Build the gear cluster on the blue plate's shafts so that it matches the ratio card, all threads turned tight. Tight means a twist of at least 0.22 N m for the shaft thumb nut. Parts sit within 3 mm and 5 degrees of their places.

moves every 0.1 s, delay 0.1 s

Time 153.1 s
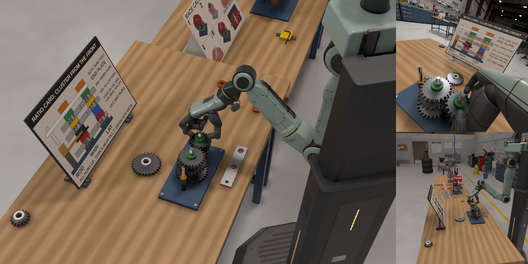C548 R497841546494595470402500519028t521525628i522591630m508553589r487549579e594833527

R515494529502502499500i500499500m500500501
R519498537503502499500
R521504542504503499500
R522509542505503498500
R523513541505503498500
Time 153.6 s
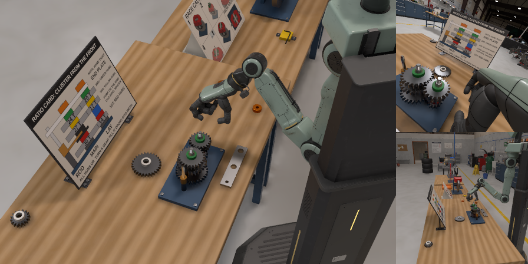C548 R505839563494596474403500523029t521523629i522590630m508553590r487549579e593833528

R522516540505503498500
R521520538505503498500
R516520530
R511518521502501499500
R506513512
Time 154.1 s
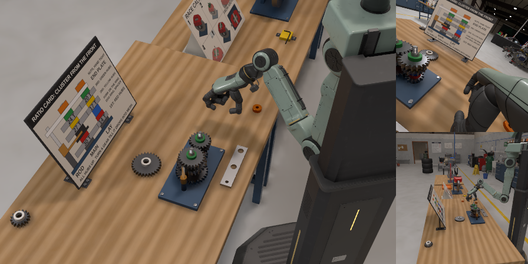C548 R517850585495598482404500528029t521523629i522590630m508553590r487549579e594833529

R503508505
hold
hold
R500500500
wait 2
B494500499
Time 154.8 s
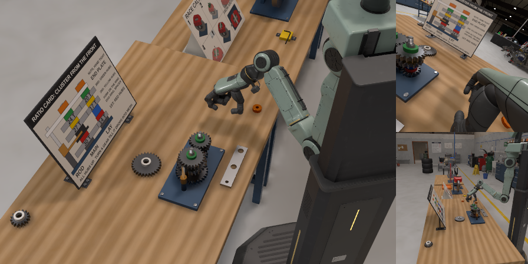C548 R518852587495598483404500528029t521523629i522590630m508553590r487549579e594833529

B483500496
B472500493
B462500491
B454501489
B448501487
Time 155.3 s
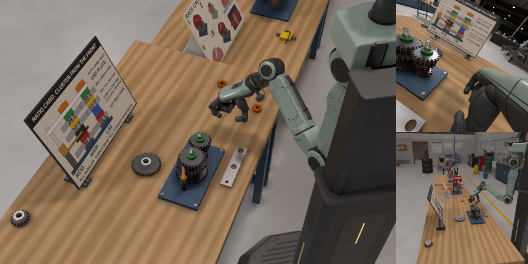C548 R522852575495598483405500530029t521523629i522590630m508553590r487549579e597833518

B445501487
B445501488
B447501488
B451500490
B459500491
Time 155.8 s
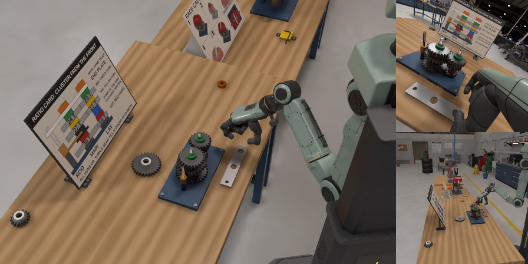C548 R531852552494598483406500535029t521523629i522590630m508553590r487549579e603833488

B468500491
B478500494
B489500498
hold
hold
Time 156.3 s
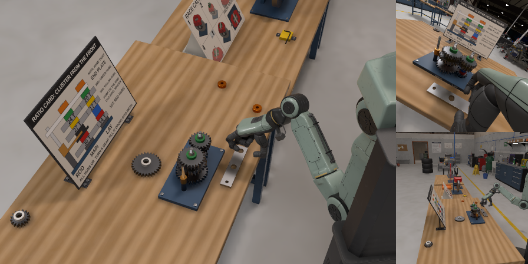C548 R535852538494598484407500537029t521523629i522590630m508553590r487549579e606833473

hold
hold
hold
hold
hold
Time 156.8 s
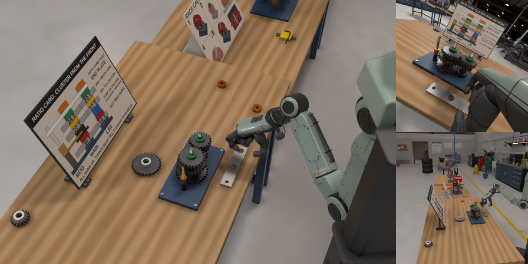C548 R535852538494598484407500537029t521523629i522590630m508553590r487549579e606833473

R499506498502500499500
R497513493505500498500
R495520489508500497500
R494524487510500497500
R494522489508500497500
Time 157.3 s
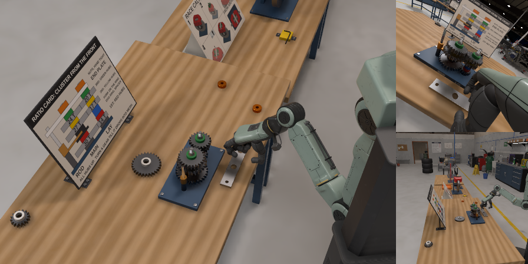C548 R533859535497600492407500537029t521523629i522590630m508553590r487549579e608833468

R496516492506500498500
R498512496
R500510499501500500500
R500507500
R500504500
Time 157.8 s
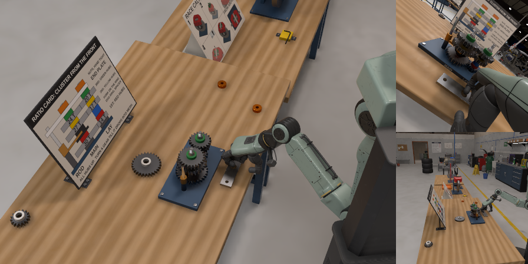C548 R532867533500600500407500537029t521523629i522590630m508553590r487549579e614833462

R502502499
R505501498
R507501497
R508500497
R509500496
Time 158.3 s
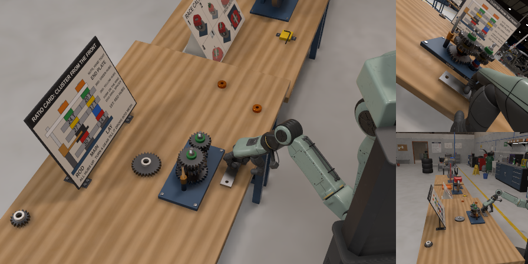C548 R534868532500600500407500537029t521523629i522590630m508553590r487549579e615833460

R510500496
R509500497
R507499497
R503494498
R500489501
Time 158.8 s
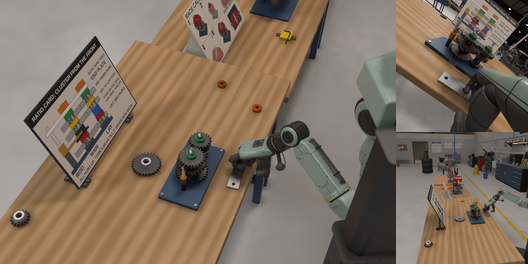C548 R539868530500600500407500537029t521523629i522590630m508553590r487549579e617832456

R497488507497500501500
R494488512493500502500
R492487516491500503500
R491487517491500504500
R492489514493500503500
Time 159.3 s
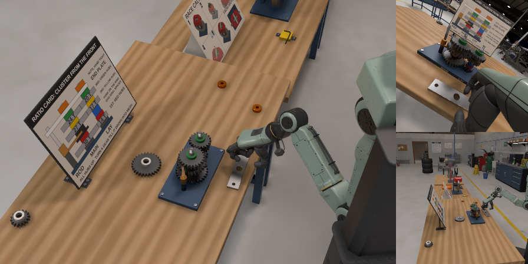C548 R536861535496599490407500537029t521523629i522590630m508553590r487549579e611833464

R495492510495500502500
R498495505
hold
R500500500
hold
hold
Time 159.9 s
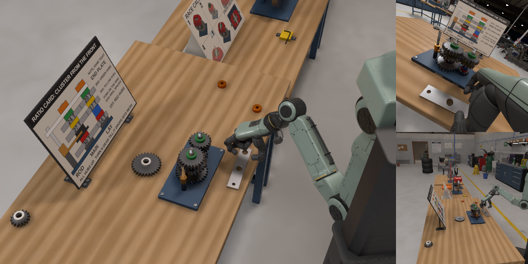C548 R534858538493598484407500537029t521523629i522590630m508553590r487549579e606833471

R499501499500499500500
R498503499
R497506498500498500500
R495511496500497500500
R494516493500497500500
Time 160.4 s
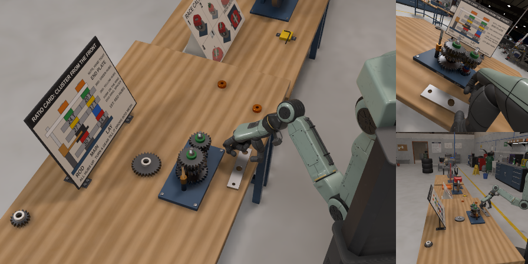C548 R533860538494598484406500534029t521523629i522590630m508553590r487549579e606833471

R495519492
R496518494501499500500
R497514496
R498509497500500500500
R499505498
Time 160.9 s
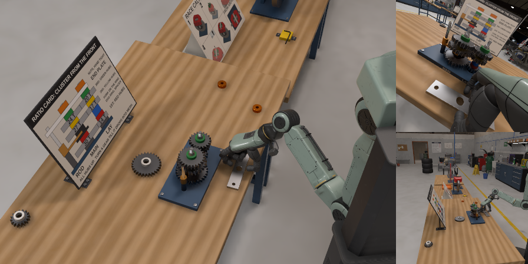C548 R530869535495599484405500532029t521523629i522590630m508553590r487549579e608833468

hold
hold
Rt500501500i500498500
Rt501504500i501495500
hold
Rt501505500i501495500
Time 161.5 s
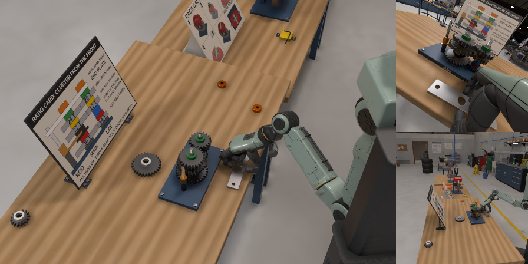C548 R530869534495599484405500532025t522525629i522586630m508553590r487549579e608833468

Ri500495500
Rt500498500i500498500
Rt500503499i500496499m500500498r500500499
Rt501509497i502491496m500499496r500500496
Rt501514495i502487494
Rt501513496m500500496r500500496
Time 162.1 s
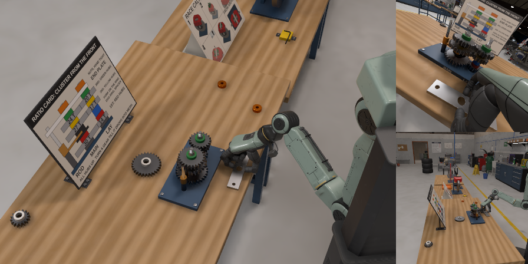C548 R530870534495599484405500532020t522528628i523582630m508552587r487549577e608833468

Rt501515496i502486495m500500496r500500497
Rm500500496r500500497
Rm500500496r500501497
Rm500500496r500501497
R500498500
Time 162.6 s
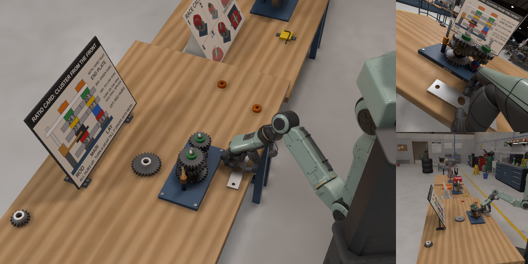C548 R530869534495599484405500532019t523529629i523583630m508552580r487549572e608833468

R500496500m500501497r500501497
R500491500
R500486500
R500481500m500501498r500501499
R500476500
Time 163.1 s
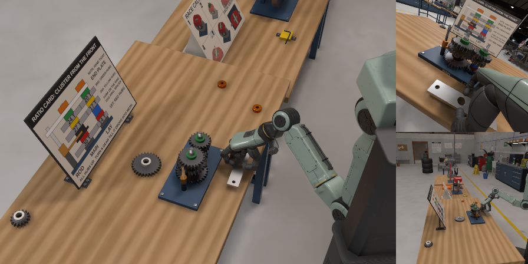C548 R530865534495599484405500532020t523529629i523582630m508553577r486551568e608833469

R498471500
R494468499
R487466498500501500500
R480464497
R473464496499501500500
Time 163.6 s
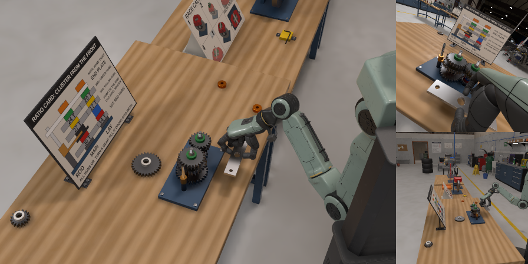C548 R526848534494599484406500533020t523529629i523582630m508554575r486551568e604833475

R468466495499501500500
R464469495500501500500
R460472494500502500500
R458477493
R458483493500501501500
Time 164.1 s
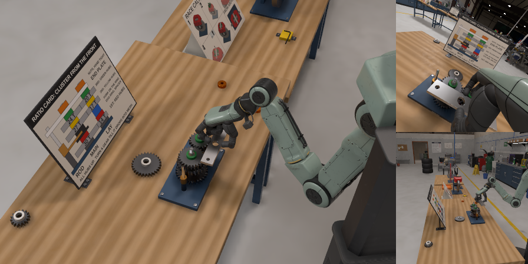C548 R506831530495599484407501536020t523529629i523582630m508554575r486551568e589830487

R463492494
R471499495
R482502497
R492504498
R496504499500501501500
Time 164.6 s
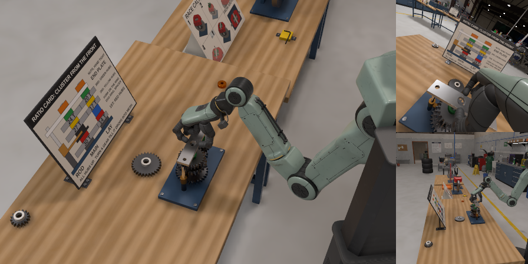C548 R490828528494599484407501536020t523529629i523582630m508554575r486551568e578827492

R498503500
hold
R500500500
hold
hold
R501504500
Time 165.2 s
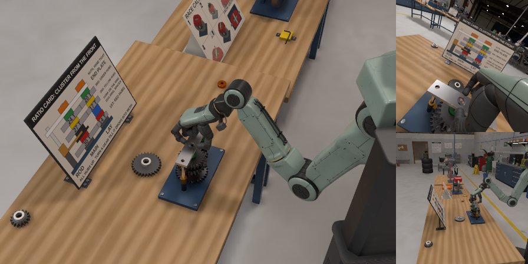C548 R489830527494599484407500537020t523529629i523582630m508554575r486551568e578827491

R501508500
R501510500
R500510500500499500500
R500508500
R500505500
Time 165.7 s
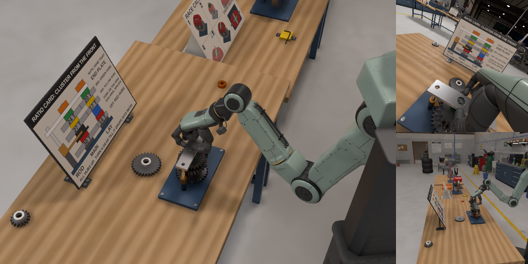C548 R489834527494599484407500536020t523529629i523582630m508554575r486551568e580828490

R500504500
R500504500
R501504500
R501504500
R500505500
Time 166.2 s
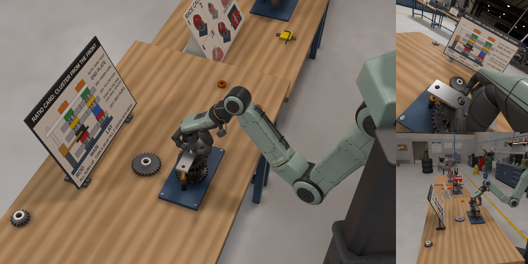C548 R489837527494599484407500536020t523529629i523582630m508554575r486551568e581828489

R500505500
R500503500
hold
hold
Rt500507498i501492498
Rt500500501i500499500
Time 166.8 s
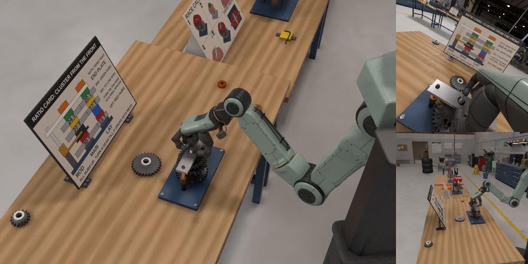C548 R489839527494599484407500536020t523529629i523582630m508554575r486551568e582829488

Rt500499500i500501500
Rt500499500
Rt500499500i500501500
Rt500498500
Rt500495500i500504499
Rt500495500
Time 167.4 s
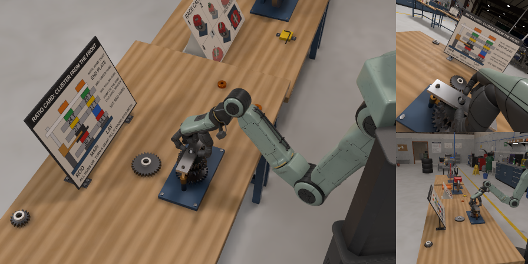C548 R489839527494599484407500536024t522526629i522585631m508554575r486551568e582829488

Rt500498500m500499503r500499502
Rm500498508r500499506
R501497501t500502499m500498509r500497508
R502492503m500499508r500498508
R504486506m500501506r500499505
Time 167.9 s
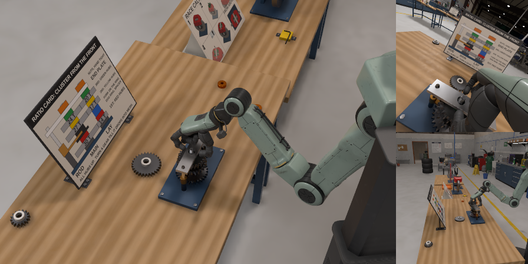C548 R490838528494599484407500536027t522524629i522588630m508552584r487549575e582829488

R507482511r500500503
R513482518501500499500m500501502r500500502
R519483526
R525488533501500499500m500500501
R530495539502500499500
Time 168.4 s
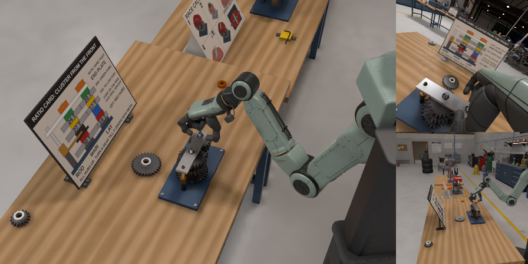C548 R497829538494599485407500536027t522525628i522588630m508553589r487548579e580827494

R531502541503500499500
R531507541503500498500
R531511540503500498500
R531514539503500499500
R531516539503500499500
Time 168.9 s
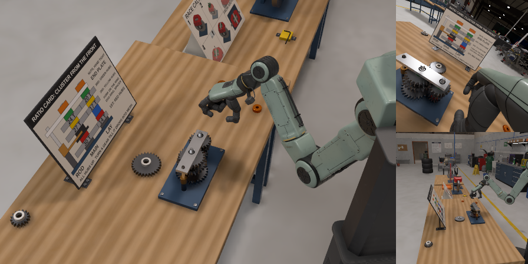C548 R514832561496599490407500536027t522525628i522588630m508553589r487548580e585826502

R531517539503500498500
R530518538504501498500
R530519537504501499500
R530520537503500499500
R530521537503500498500
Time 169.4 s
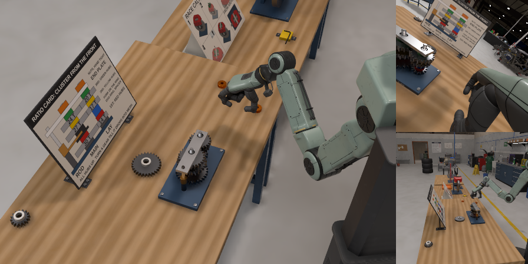C548 R531842583498600495407500536027t522525628i522588630m508553589r487548580e591825508

R529521537503500499500
R529521538503500499500
R527520534
R523516528502500499500
R518512522
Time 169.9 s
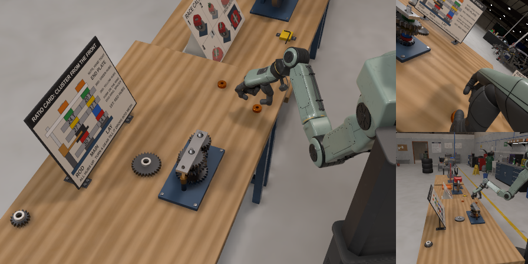C548 R547854603500600498407500536027t522525628i522588630m508553589r487548580e596822517

R513507516
R507504509
R503501504
hold
hold
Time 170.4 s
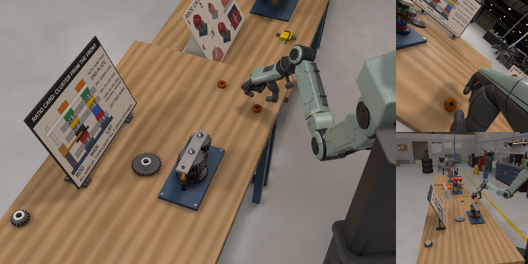C548 R552857609500600500407500536027t522525628i522588630m508553589r487548580e598819521

hold
R499504498500501500500
R498510497
R497515496
R496518495
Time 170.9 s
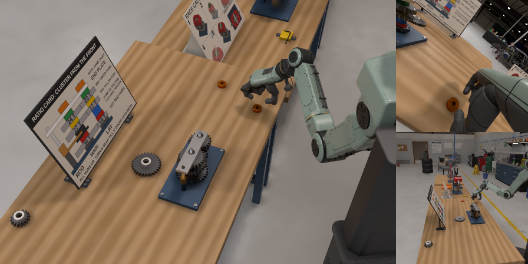C548 R552859609500600500407500537027t522525628i522588630m508553589r487548580e598820520

R497520495
R498518496
R498512498501501500500
R499507499
hold
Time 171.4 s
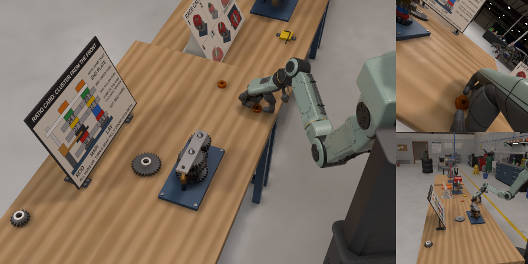C548 R550869606500600500407500537027t522525628i522588630m508553589r487548580e597822517

hold
Rt500502500i500499500
Rt500505500i500496500
hold
Rt500504500i500496500
Ri501496500
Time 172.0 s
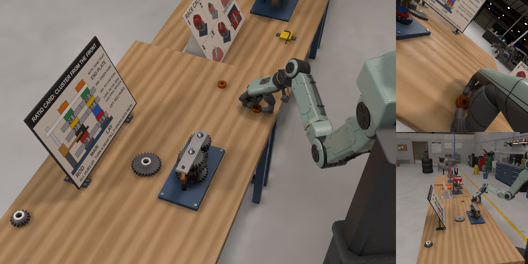C548 R550869606500600500407500537021t523529628i523585630m508553589r487548580e597822516

Ri501496500
Rt500502500i500499500
Rt500500499i500498500m500500499r500500499
Rt500504498i500495498m500500496r500500497
Rt500506498i501492497r500500496
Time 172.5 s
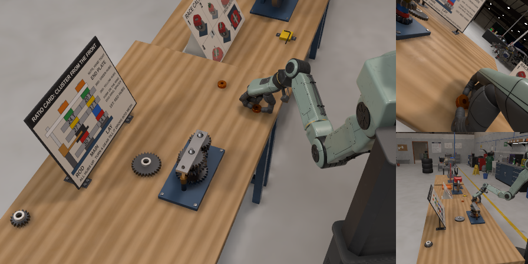C548 R550869606500600500407500537018t522530628i523582630m508553589r487548579e598822516

Rm500500496r500500496
Rt500508498i501492497m500500496r500500497
Ri501492498m500500496r500500497
Rm500500496r500501497
Rt501508498m500500496r500501497
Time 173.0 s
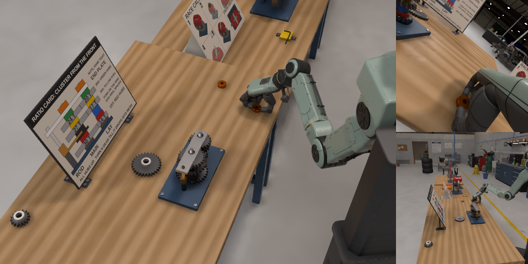C548 R550869606500600500407500537016t522532628i523581630m508553582r487549573e598822516

Ri502491497m500500496r500501497
R500497500
R499493500m500501497r500501497
R499487499500499500500
R498481497500498500500
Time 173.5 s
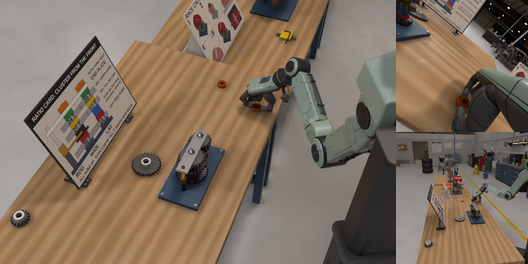C548 R550867606500600500407500537016t523532628i524581631m508554576r486550568e597822516

R494477492500498500500r500501499
R489475486500497500500
R482473478499495500500
R476471470499493500500
R472472465500491500500
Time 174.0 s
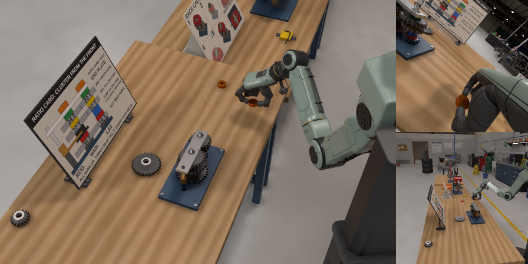C548 R544853598500600501405500530016t523532628i524581631m508554575r486551567e596822515

R471475464500490500500
R470477463499490500500
R470479462498490500500
R470481461499490500500
R469482461499489500500
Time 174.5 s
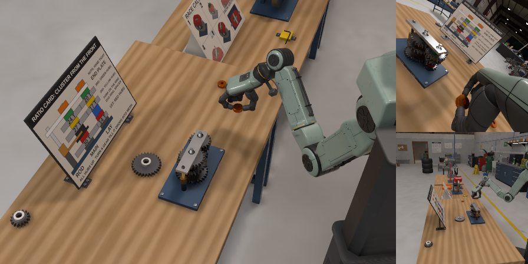C548 R528840577500600501401500512016t523532628i524581631m508554575r486551567e590824510

R468483460499489500500
R468484460499489500500
R469487460499490501500
R468488460499490501500
R468489459499490500500
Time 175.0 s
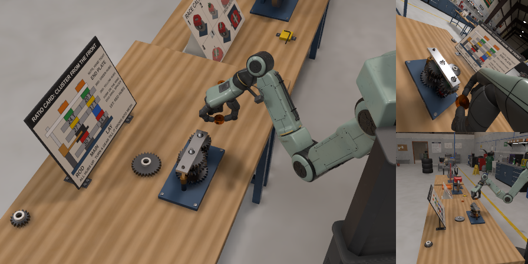C548 R510831555500600501400500492016t523532628i524581631m508554575r486551567e582824506

R468490459499491500500
R468493459499493501500
R469496461499494501500
R474501467
R480504476500498500500
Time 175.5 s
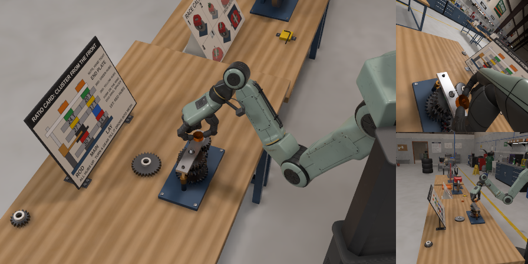C548 R493827532501600500403501478016t523532628i524581631m508554575r486551567e573823501

R488505485
R495503493
R499502498
hold
hold
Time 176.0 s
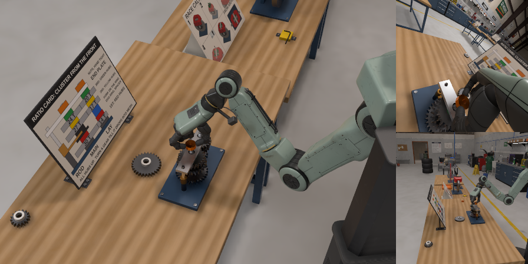C548 R488829527501600501403501477016t523532628i524581631m508554575r486551567e571823497

R501502500499500501500
R502504500
R502508500
R501511500
R500509500500500501500
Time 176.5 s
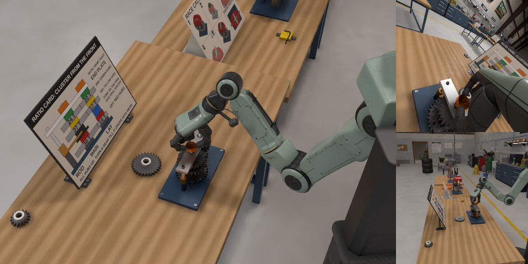C548 R489831526500600500403500477016t523532628i524581631m508554575r486551567e573824496

R500505500
R500503500
R500503500
hold
hold
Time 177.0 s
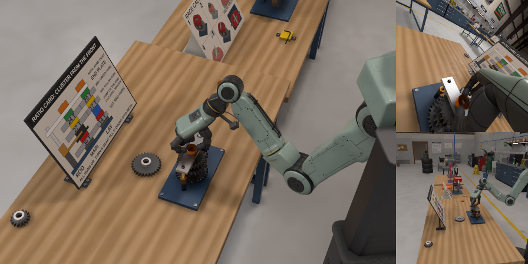C548 R489834526498600500403498477016t523532628i524580630m508554575r486551567e575825495

R500502500500518499500t501510497i501489495m500500501r500500501
R500502500500537499500t502517494i503482491m500500502
R500502500500542499500t502522492i504478489m500500501
R500502500500542500500t502522491
R500502499500542500500t502523490i503477488m500500499
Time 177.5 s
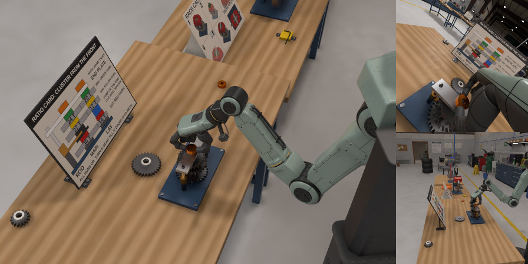C548 R489834527499600500404499527016t523532629i525580630m508554577r486551568e578828489

R500502499500541499500r500500499
R500501500500541499500
R500501500500542500500
R500501500500535500500t501515495i503486494
R500500500500519499500t500503499i500497499
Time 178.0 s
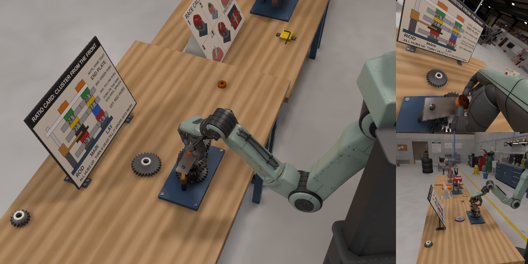C548 R489834526499600500451499587016t524532629i523580630m508554576r486551567e576828481

R502500505500505499500t500499500i500501500r500500501
R508500516500495500500
R504500518500491500500t500499499
R481501503500490500500t498501499i500502500
R469501485500489500500t499502498
